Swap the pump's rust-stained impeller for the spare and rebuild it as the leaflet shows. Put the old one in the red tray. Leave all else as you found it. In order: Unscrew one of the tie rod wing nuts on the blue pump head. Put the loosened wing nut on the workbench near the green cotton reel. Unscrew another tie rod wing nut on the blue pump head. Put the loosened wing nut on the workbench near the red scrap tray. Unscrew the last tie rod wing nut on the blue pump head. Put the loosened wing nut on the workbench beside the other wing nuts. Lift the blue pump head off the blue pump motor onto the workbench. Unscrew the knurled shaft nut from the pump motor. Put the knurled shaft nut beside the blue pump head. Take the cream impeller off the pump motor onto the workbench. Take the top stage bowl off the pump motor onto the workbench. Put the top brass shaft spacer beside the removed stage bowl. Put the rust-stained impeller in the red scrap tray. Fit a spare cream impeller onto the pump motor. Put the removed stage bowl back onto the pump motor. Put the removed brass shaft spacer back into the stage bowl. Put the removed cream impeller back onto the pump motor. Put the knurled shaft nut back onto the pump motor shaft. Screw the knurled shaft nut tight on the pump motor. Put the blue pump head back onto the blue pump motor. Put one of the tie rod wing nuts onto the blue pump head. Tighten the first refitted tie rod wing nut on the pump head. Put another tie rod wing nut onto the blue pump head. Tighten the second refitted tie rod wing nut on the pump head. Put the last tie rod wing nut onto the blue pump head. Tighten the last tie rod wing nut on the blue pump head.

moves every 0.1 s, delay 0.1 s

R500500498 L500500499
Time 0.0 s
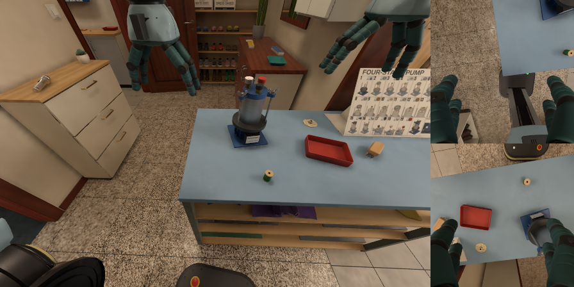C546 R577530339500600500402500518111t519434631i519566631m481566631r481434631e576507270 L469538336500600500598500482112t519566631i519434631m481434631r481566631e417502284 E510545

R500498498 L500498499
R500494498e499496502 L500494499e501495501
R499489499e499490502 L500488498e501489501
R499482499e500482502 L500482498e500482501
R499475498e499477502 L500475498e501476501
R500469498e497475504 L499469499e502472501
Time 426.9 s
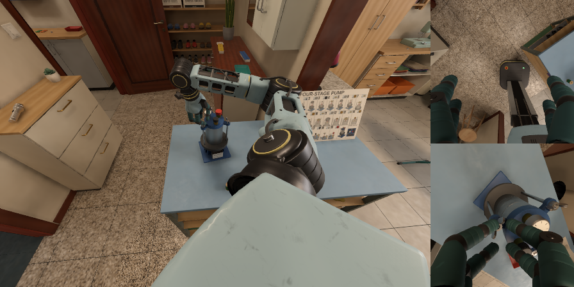C550 R483608377520597517529478593008t518488631i519512631m481512631r481487631e547564350 L391537249500600500555500583112t519566631i519434631m481434631r481566631e418501180 E443550

R501499499483421486500
R501499498483421486500
R501500498483420487500
R500499498484420487500e499495501
R500499499484420487500
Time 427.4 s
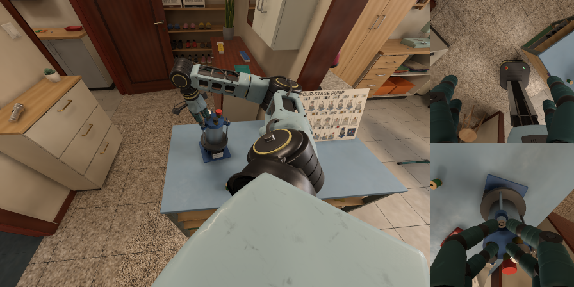C550 R484608376520597516437500578008t518488631i519512631m481512631r481487631e547564350 L391537249500600500555500583112t519566631i519434631m481434631r481566631e418501180 E443550

R500499499484421486500
R501499499484421486500
R501500499484422486500
R501507498486435489500
R500517498491455492500
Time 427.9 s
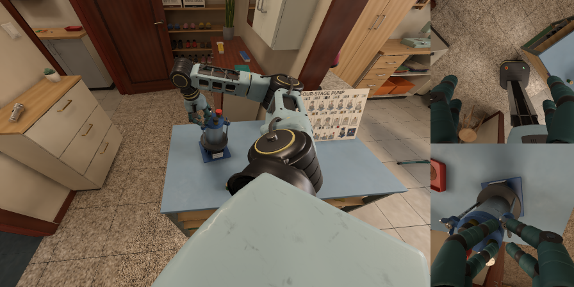C550 R484608377520597517405523481008t518488631i519512631m481512631r481487631e547562350 L391536249500600500555500583112t519566631i519434631m481434631r481566631e418501180 E443550

R500518499498491498500
R500513499506526504500
R501506498511553509500
R501501498514567512500
R501500498515572513500
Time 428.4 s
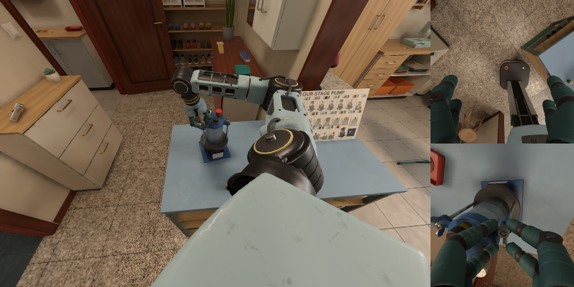C550 R483613377520596517403522490009t518487631i519512631m481513631r481487631e547564350 L391536249500600500555500583112t519566631i519434631m481434631r481566631e418501180 E443550

R501499499515573513500
R501499499516574513500t501500499
R500499499516574513500e500501500
R500500498516574513500t501501499m500498499
R500499499516574513500
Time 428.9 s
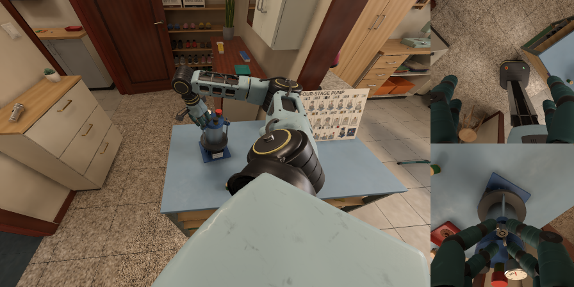C550 R484613377520597517438499578010t519486631i519512631m481514632r481487631e547564350 L391536249500600500555500583112t519566631i519434631m481434631r481566631e418501180 E443550

R500500499515575513500t500502500m500498499
R500499499515575513500t500503500
R500499499515575513500
R500500499516574513500
R501500499516574513500t499503499e499500500
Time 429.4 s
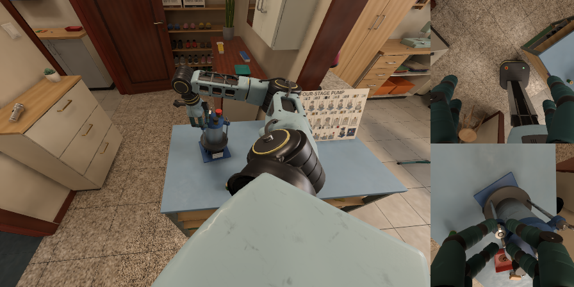C550 R483613377520597516534478591010t519486632i519512631m481512631r481487631e547565350 L391536250500600500555500583112t519566631i519434631m481434631r481566631e418501180 E443550

R501499499516572512500m500499500
R501491499511552509500
R501481498505524504500t500503499
R501480498497487498500
R501486498491456492500t500503499
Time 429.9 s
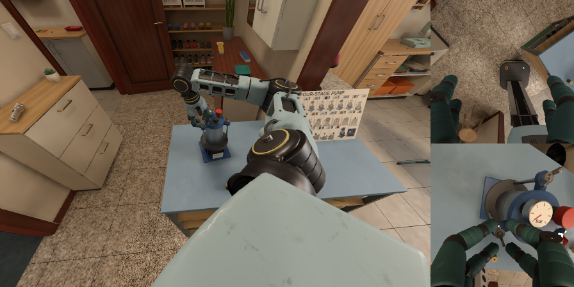C550 R484610376520597517585475546007t518489631i519512631m481512631r481487631e547565349 L391537249500600500555500583112t519566631i519434631m481434631r481566631e418501180 E443550

R501493499487435489500t501500500m500501500
R500497499485426487500t500498500
R500499499484422487500
R500499499484421486500
R501499499484420486500
